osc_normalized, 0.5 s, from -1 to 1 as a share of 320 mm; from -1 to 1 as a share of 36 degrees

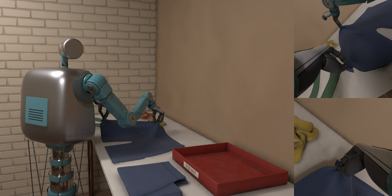R 606 -355 87, 9 11 -99, 74 -67 0, 0, tips 15 29 124, 21 44 123, 4 44 124. L 393 -18 128, 0 0 -100, -74 67 0, 0, tips 18 -45 123, 22 -59 124, 3 -45 124. Base. Camera -1001 -1145 520, 87 48 -14, 48 -88 1

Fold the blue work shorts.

[-0.034, -0.026, 0.055, 0.075, -0.069, 0.000, 1.00, 0.000, 0.000, 0.000, 0.000, 0.000, 0.000, 0.000, 0.000, 0.000, -0.045, -0.065, 0.120, 0.000, -0.001, -0.013, 1.00, 0.000, 0.000, 0.000, 0.000, 0.000, 0.000, 0.000, 0.000, 0.000, 0.000, 0.000, 0.000]
